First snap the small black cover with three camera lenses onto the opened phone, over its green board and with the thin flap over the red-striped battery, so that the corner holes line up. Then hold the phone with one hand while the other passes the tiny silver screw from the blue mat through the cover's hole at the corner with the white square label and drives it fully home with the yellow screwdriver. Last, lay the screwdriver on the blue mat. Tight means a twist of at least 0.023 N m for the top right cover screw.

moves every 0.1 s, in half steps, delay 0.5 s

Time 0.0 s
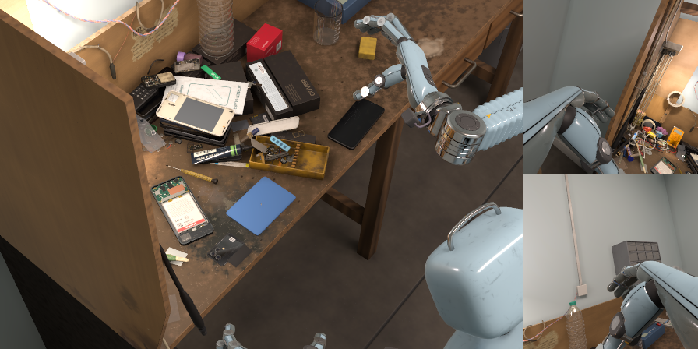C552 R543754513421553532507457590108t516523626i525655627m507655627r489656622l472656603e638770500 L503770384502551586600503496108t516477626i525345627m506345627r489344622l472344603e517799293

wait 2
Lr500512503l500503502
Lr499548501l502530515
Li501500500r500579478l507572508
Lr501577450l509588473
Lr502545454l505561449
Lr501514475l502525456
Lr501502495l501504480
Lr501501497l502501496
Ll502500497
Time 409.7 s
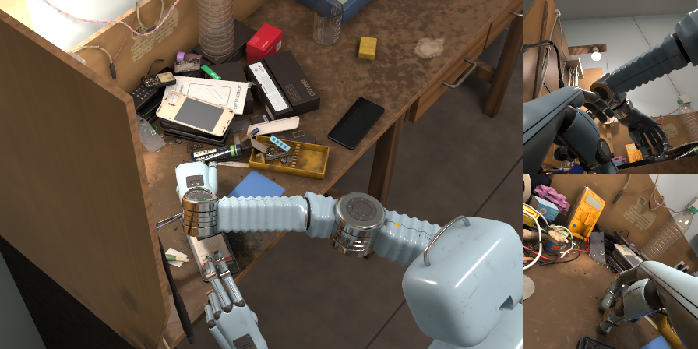C552 R460842501499600507485493599016t516572627i525605627m506605627r489605623l472608606e542809461 L483838446479536591540588474108t514471626i525345628m506345627r491437572l479439562e528887331

Rm500495500
Rt500503499i500499499m500501500r500497500l500497500
Rt500505499i499500499m500502500
hold
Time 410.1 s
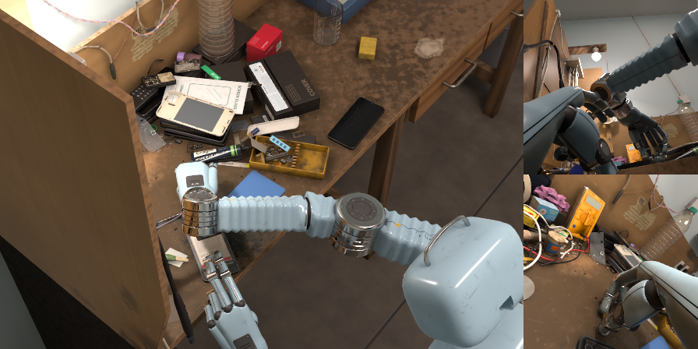C552 R460842501499600507485493599012t516570628i525598628m506599627r489599623l472601606e542809461 L483838446479536591539588474108t514471626i525345628m506345627r491437572l479439562e528887331

Rt501504498i499498500m501500500r500498500l501498500
Rm500499500
hold
Rt500503498l500499500
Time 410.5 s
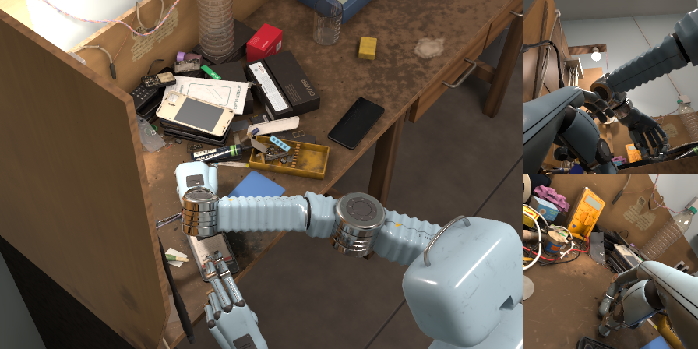C552 R460842501499600507485493599009t516569628i525595628m506595627r489594623l472597606e542809461 L483838446479536591540588474108t514471626i525345628m506345627r491437572l479439562e528887331

hold
hold
hold
hold
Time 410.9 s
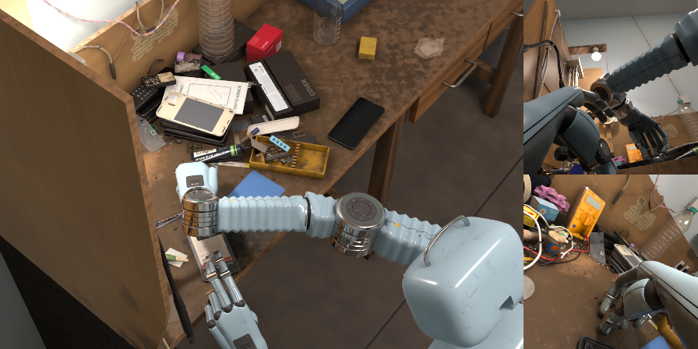C552 R460842501499600507485493599009t516572627i525596628m506597627r489592623l473595606e542809461 L483838446479536591540588474108t514471626i525345628m506345627r491437572l479439562e528887331

R501500499
R501500496
R501500496
hold
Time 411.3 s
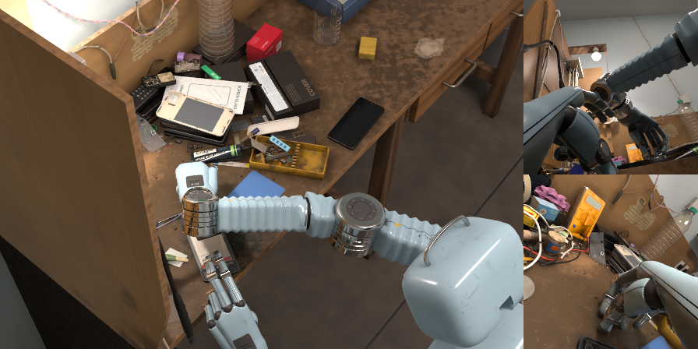C552 R460842501499600507485493599008t516572625i525596628m506597627r489591623l472594606e542809461 L483838446479536591540588474108t514471626i525345628m506345627r491437572l479439562e528887331

hold
hold
hold
hold
Rt501503500i500497499
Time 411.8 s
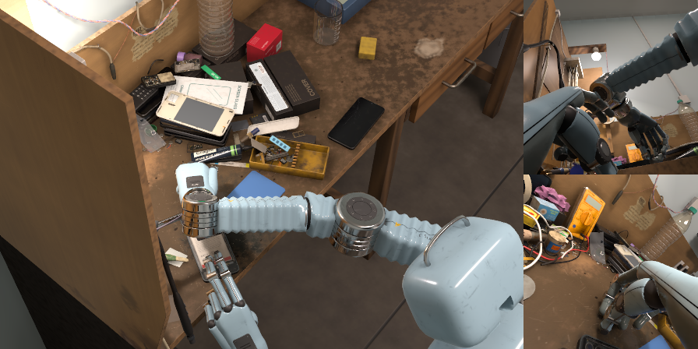C552 R460842501499600507485493599008t516572625i525596628m506597627r489591623l472594606e542809461 L483838446479537591540588474108t514471626i525345628m506345627r491437572l479439562e528887331

Rm500498500
Rt501504499
Ri499498499
hold
hold
